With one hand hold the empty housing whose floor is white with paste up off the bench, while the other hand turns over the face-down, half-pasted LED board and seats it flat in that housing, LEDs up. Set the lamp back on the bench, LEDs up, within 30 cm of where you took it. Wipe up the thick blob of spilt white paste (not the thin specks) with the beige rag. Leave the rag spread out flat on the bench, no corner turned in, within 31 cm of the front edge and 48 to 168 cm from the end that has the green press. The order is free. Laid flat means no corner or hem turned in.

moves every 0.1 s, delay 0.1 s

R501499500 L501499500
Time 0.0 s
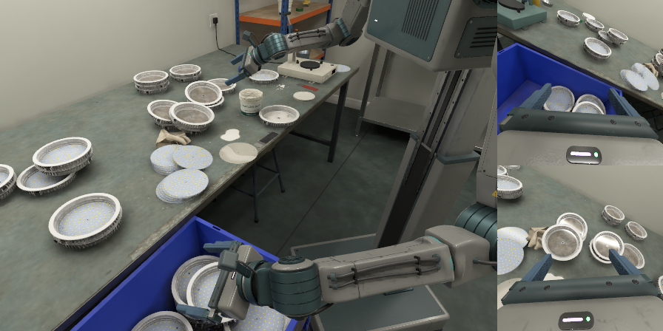C536 R479602541423554533515465592110e596571575 L472628336421547539531476592110e604600336

R501500499
R501504497498499500500
R502511491494498500500
R503521485489497500500
R505531477484497500500
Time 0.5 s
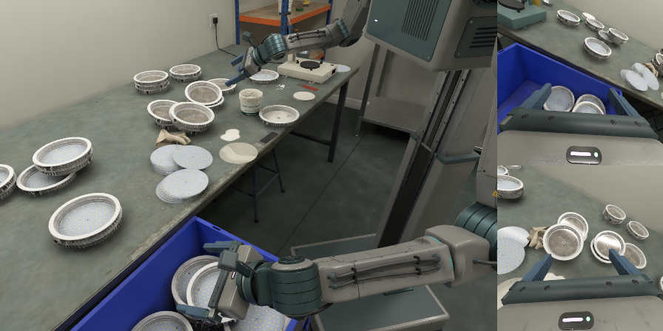C536 R479603541422555531514466593110e597571574 L472628336421548539531476592110e604600336

R506540469479496501500
R509546461474496502500
R512550453469496503500
R515551447464497504500
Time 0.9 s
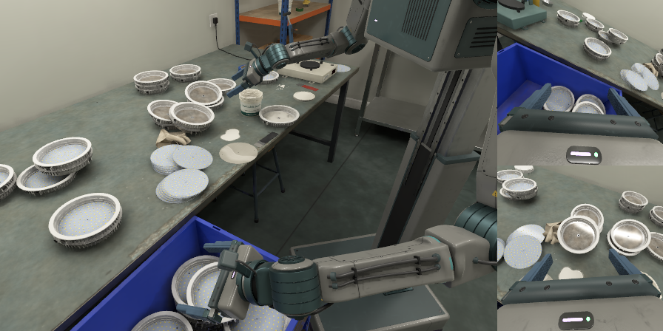C536 R480615532421559517511486598110e602578567 L472628336421548539531476592110e604600336

R518549442460498506500
R521545440457501507500
R523539441455504509500
R525532443454508511500
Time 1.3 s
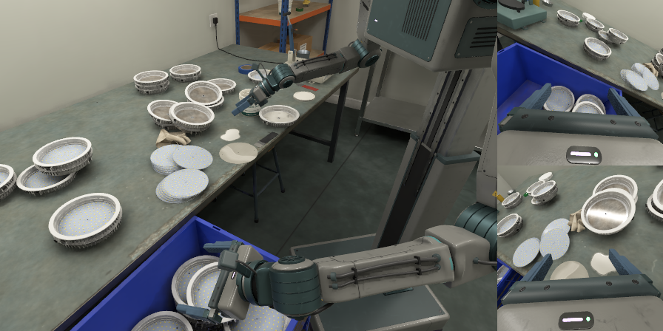C536 R485631515418557491508527596110e613587553 L472628336421548539531476592110e604600336

R527525449454511513500
R529519455455515515500
R532514464458518515500
R533511472460521515500
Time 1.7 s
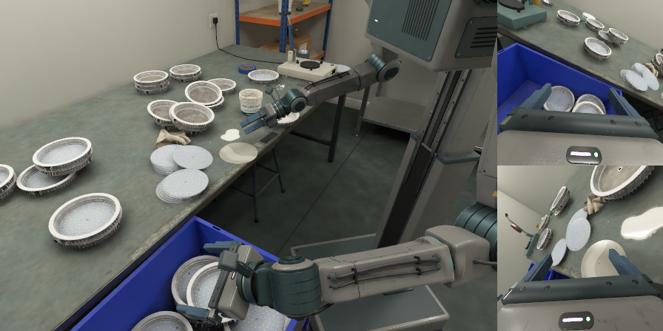C536 R494641496409534476511576565110e629595528 L472628335421548539531476592110e604600336

R536508481464522515500
R536506487468523514500
R537506491473523513500
R536505494477522511500
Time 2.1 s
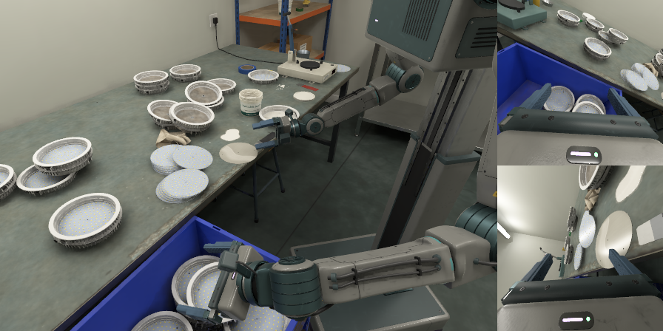C536 R504644490402514487509594531110e637595513 L472628335421547539531476592110e604600336

R534505497481521510500
R530505499485518508500
R525504500489514506500
R517502500493510504500
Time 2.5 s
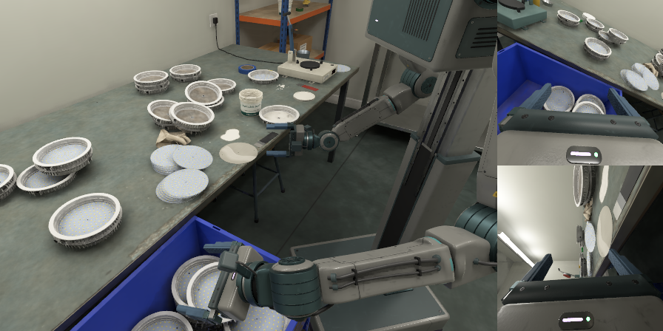C536 R515646488400502509503600507110e643593498 L472628335421547539531476592110e604600336

R510501500
R505500500498503501500
hold
hold
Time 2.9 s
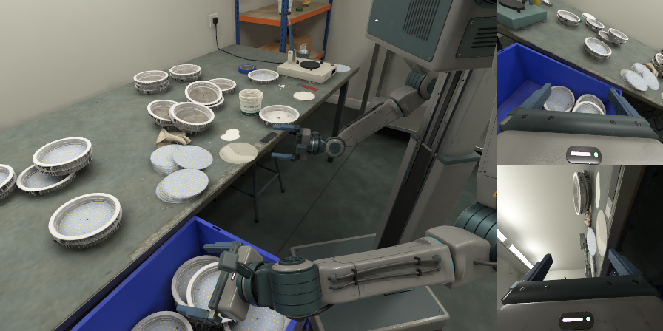C536 R519647488402500517500600500110e644593493 L472628335421547539531476592110e604600336

R501499501
hold
hold
hold
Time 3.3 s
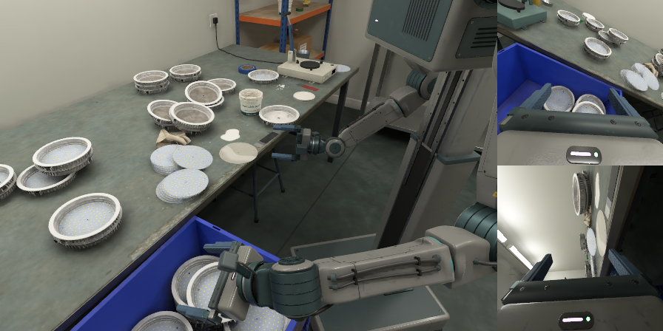C536 R519647488402500518500600500110e644592493 L472628335421547539531476592110e604600336

R501498502
hold
hold
hold
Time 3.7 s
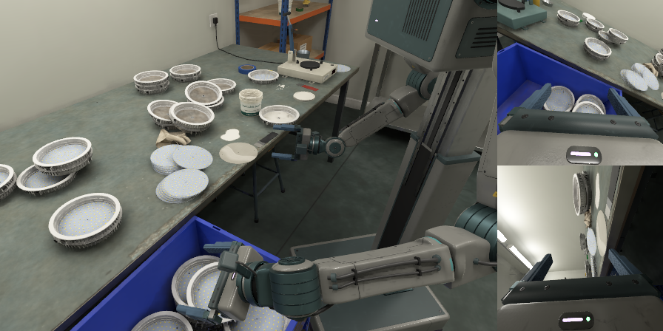C536 R519647488402500518500600500110e645592493 L472628335421547539531476592110e604600336

R500500501500500500460
R496506499500501500460
R489514496500501500460
R479526492500503500500
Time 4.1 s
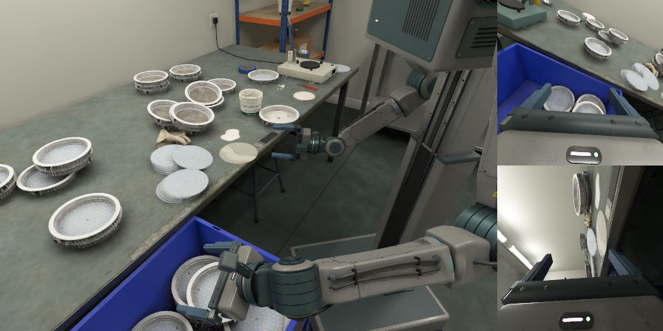C536 R519647488402500518500600500110e644593493 L472628335421547539531476592110e604600336

R469536489500504500500
R465539489499505500460
R466535491499504500460
R473524495499503500460
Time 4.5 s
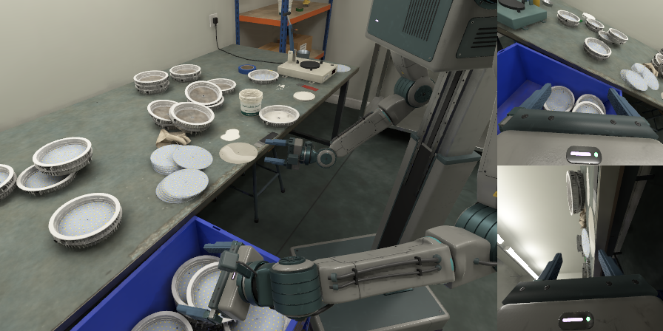C536 R511657485402500521500600500070e632599489 L472628335421547539531476592110e604600336

R480513499500502500460
R487506502500501499463
R492502503
hold
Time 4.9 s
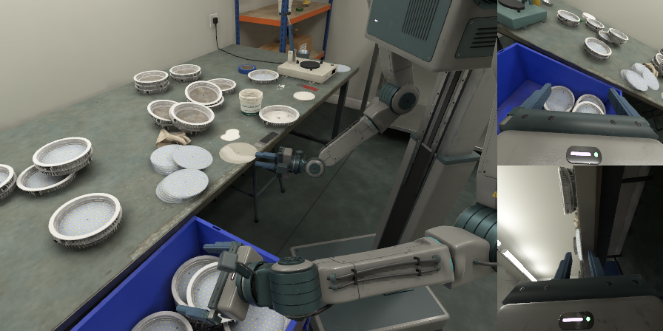C536 R503663484403499524499600500030e622603488 L472628335421547539531476592110e604600336

R498499501500500500500
hold
hold
hold
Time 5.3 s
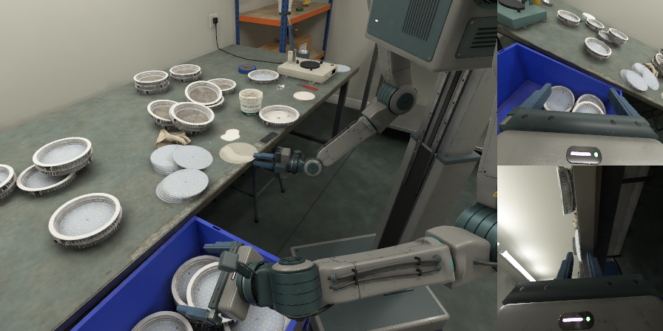C536 R502664484403500524500600500025e621604488 L472628335421547539531476592110e604600336

hold
hold
R501499501500500500474
hold
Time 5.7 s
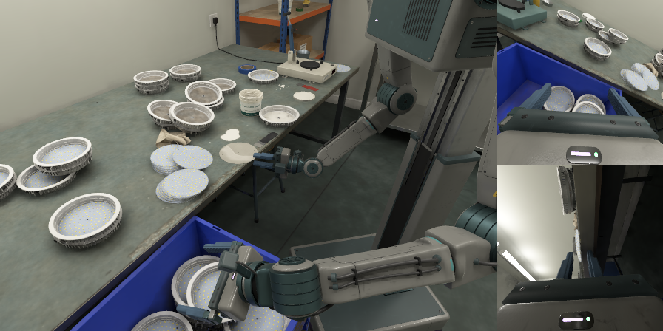C536 R502664484403500524500600500025e621604488 L472628335421547539531476592110e604600336

hold
hold
hold
hold
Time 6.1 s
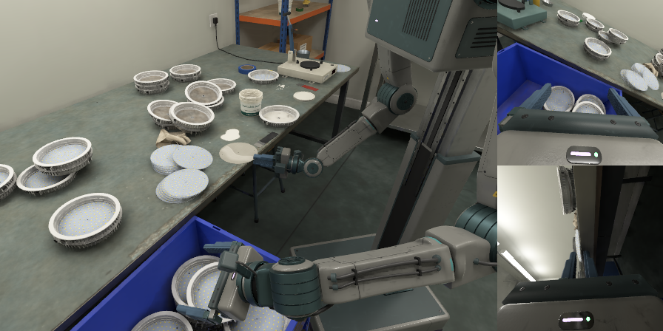C536 R502664484403500524500600500003e621604488 L472628335421547539531476592110e604600336

hold
hold
hold
hold
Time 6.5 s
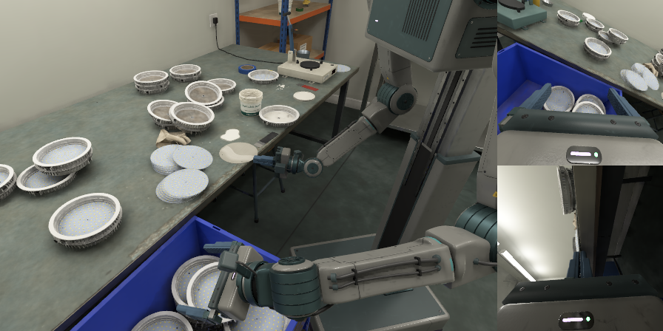C536 R502664484403500524500600500001e621604488 L472628335421547539531476592110e604600336

R500498501
R501495501
R501491500
R502487500
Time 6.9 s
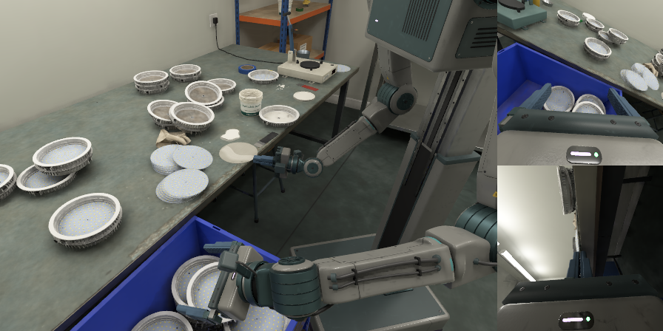C536 R502663484403500524500600500001e621603488 L472628335421547539531476592110e604600336

R502485499
R503487500
R502490500
hold
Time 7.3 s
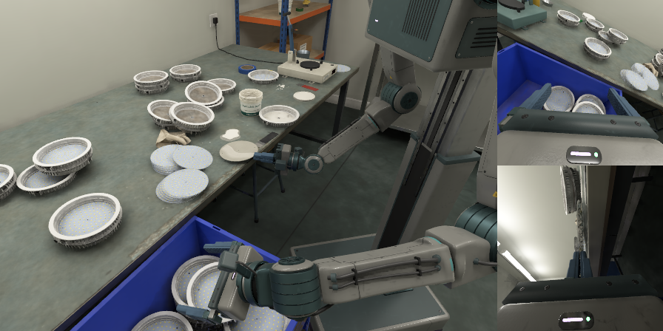C536 R502660484403500524500600500001e624602487 L472628335421547539531476592110e604600336

hold
R501498501
hold
hold
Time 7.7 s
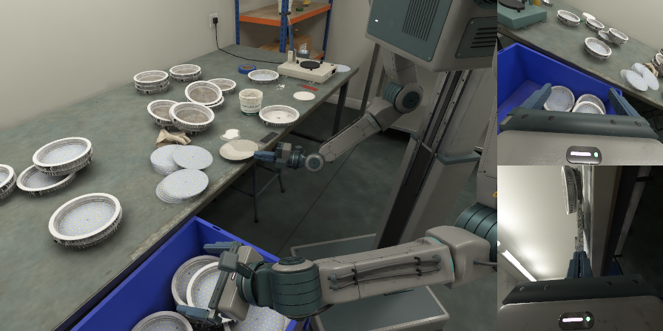C536 R502658484403500524500600500001e625602487 L472628335421547539531476592110e604600336

hold
hold
hold
R502495499 L501499504499501502460
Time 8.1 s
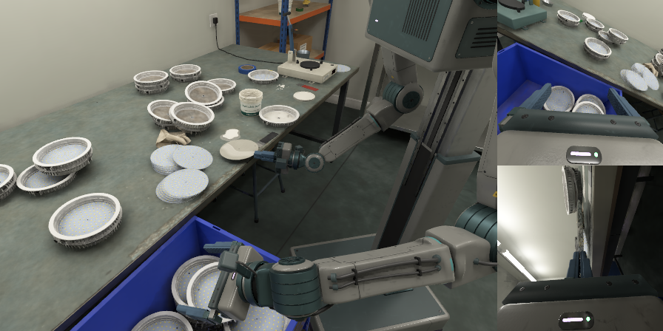C536 R503658484403500524500600500001e625602487 L472628335421547539531476592110e604600336

R503490497500498501500 L502499508498503505460
R504485490500495501500 L503500516495506510460
R503482482500490501500 L504501523493508514500
R501482472500484502500 L505503529492510517500
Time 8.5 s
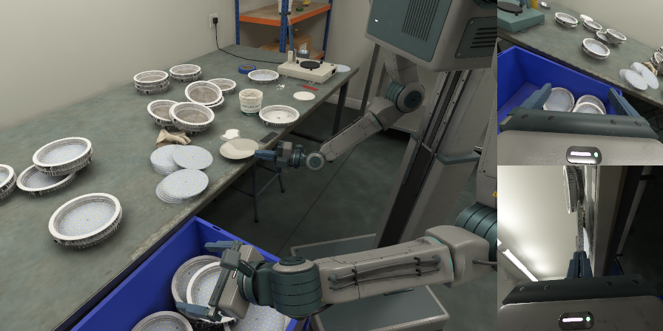C536 R503656483403500523500600500001e627601487 L473628337420545540534479592110e604601337

R498483465500479503500 L505503531491511519460
R497486461500476503500 L505503533491512520460
R495487459500474503500 L506504533490512520460
R496487458500474502500 L506504533490513520466
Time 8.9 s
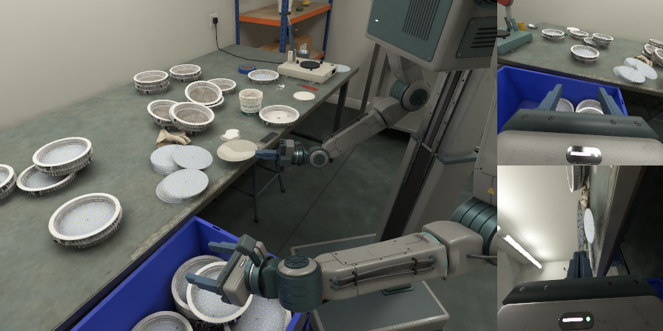C536 R503651473400498503498600499001e630600487 L474630346417533546547496588061e607603343

R496487457500474502500 L507503534490513520500
R497487458500474503500 L507503533490513520500
R497488461500475503500 L507503534491512520500
R498491469500479502500 L507504533491512521500
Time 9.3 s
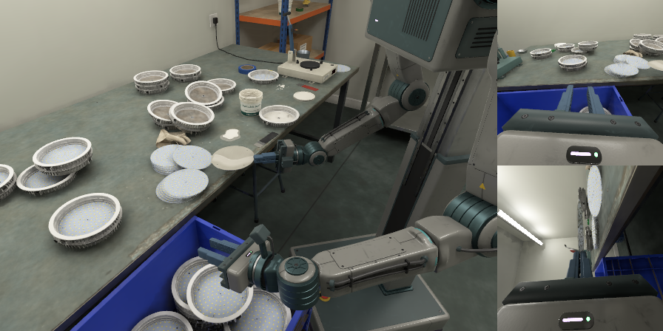C536 R502646457404495472495600498001e629601489 L476631358419520555558520579027e606606351

R499493477500484501500 L507504534491512521500
R500496486 L507504534490513521500
L508503534490513520500
R501498498 L508504533490513520500
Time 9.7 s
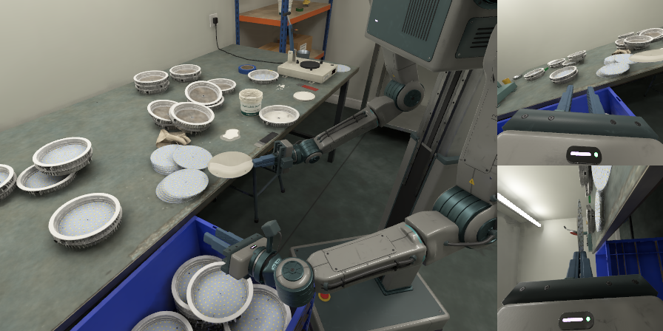C536 R501645450410494457495600497001e627601490 L477633367423509563561539569027e605606355

L509505533490512520500
L509505533490512520500
L509505534490512520500
L508504534490513520500
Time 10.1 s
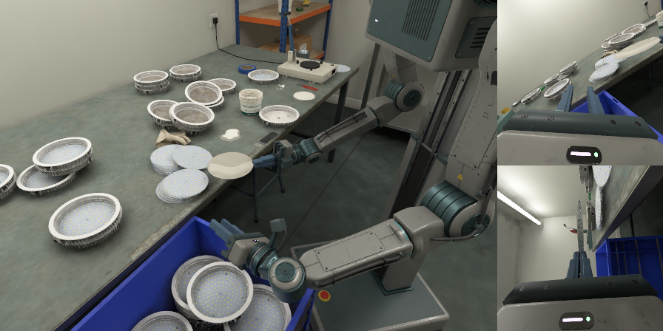C536 R501645450410494456494600497001e627602490 L479635378431501572559559555027e601607360

L508505533491513520500
L509505533491513520500
L509506533490513520500
L509506533490513520500
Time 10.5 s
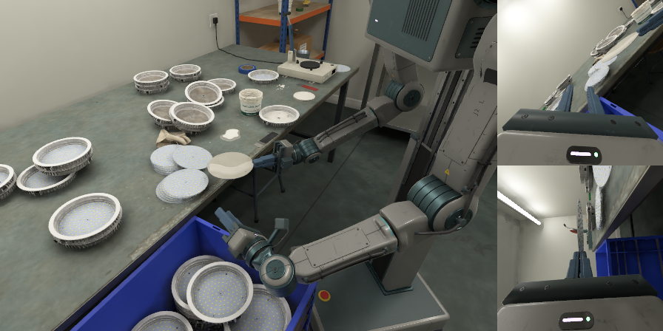C536 R501645450410494456494600497001e627602490 L482637390444495583549578538027e594607365

L509506533490512520500
L509506533490512520500
L510507533490512520500
L510507532490513520500
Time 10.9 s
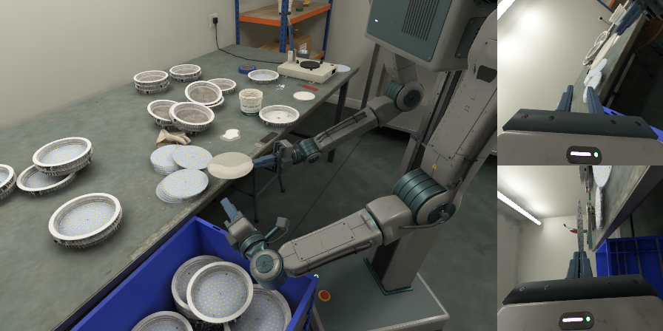C536 R501645450410494456494600497001e627602490 L484639399455494589536590525027e590606368

L510507532490513520500
L509507532491513520500
L509507533491512519500
L507506536492511517500
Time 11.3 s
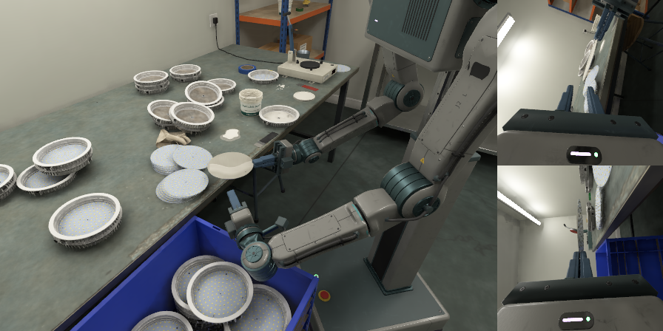C536 R501645450410494456494600497001e627602490 L487642411471496596515598509027e582605374

L505505537493509514500
L501503535495506510500
L499501528
L499500519
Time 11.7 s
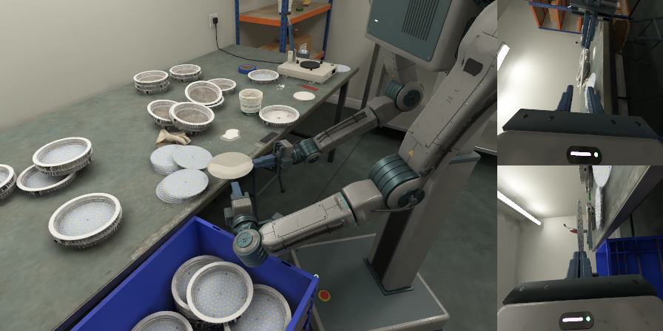C536 R501645450410494456494600497001e627602490 L488644421480499598502600501027e579604378

hold
hold
hold
hold
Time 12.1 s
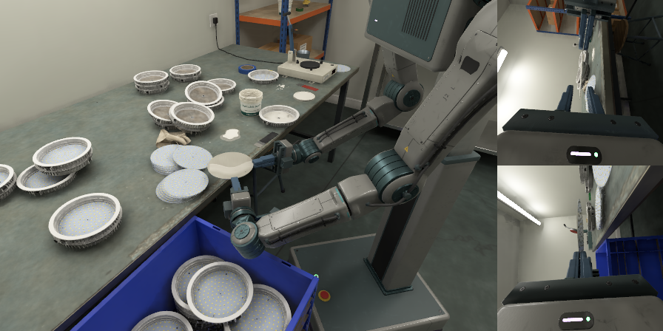C536 R501645450410494456494600497001e627602490 L487644425481500598500600500027e578604381

hold
hold
L502498500
hold
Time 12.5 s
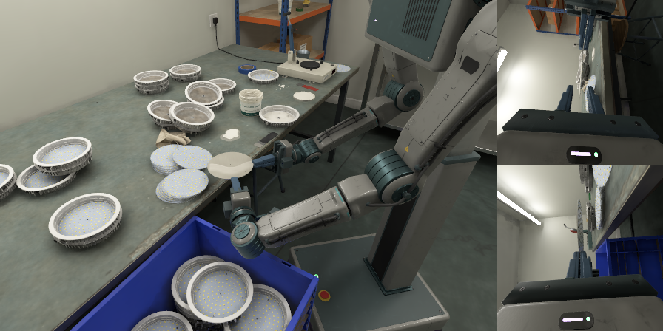C536 R501645450410494456494600497001e627602490 L487644425481500598500600500027e578604381

hold
hold
hold
L500499504
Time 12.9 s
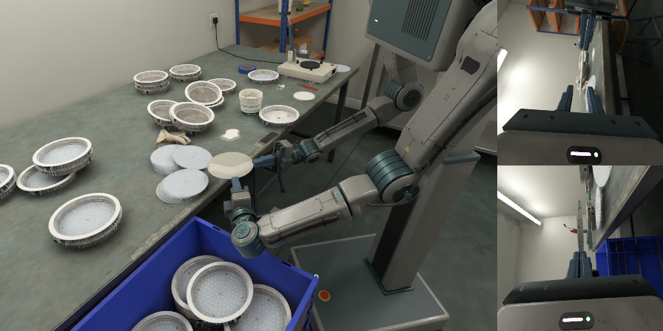C536 R501645450410494456494600497001e627602490 L488644425481500598500600500027e579604381

L500499508
L499498516
L498499520500500499500
L498499520
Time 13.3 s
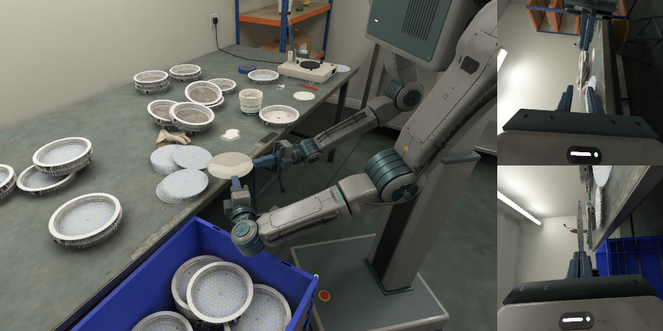C536 R501645450410494456494600497001e627602490 L487644427481500598500600500027e578604382

L498499517
hold
L500499505
hold
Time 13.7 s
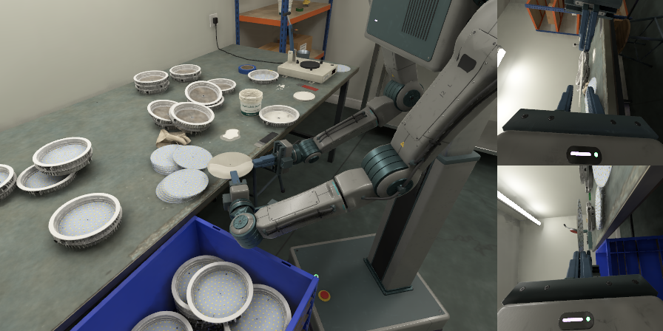C536 R501645450410494456494600497001e627602490 L486644433481500598501600500027e577603386

hold
hold
L501498500500500500474
hold
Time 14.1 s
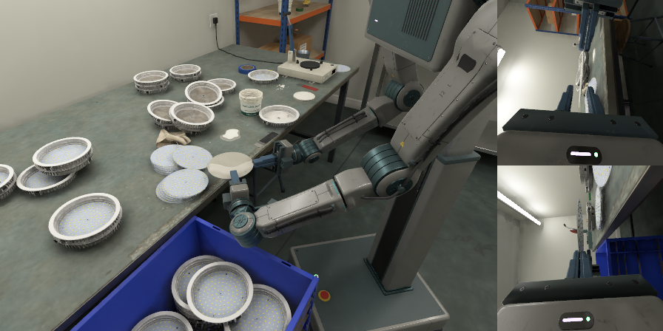C536 R501645450410494456494600497001e627602490 L486644433481500598501600500027e577603386

hold
hold
L501499500
hold
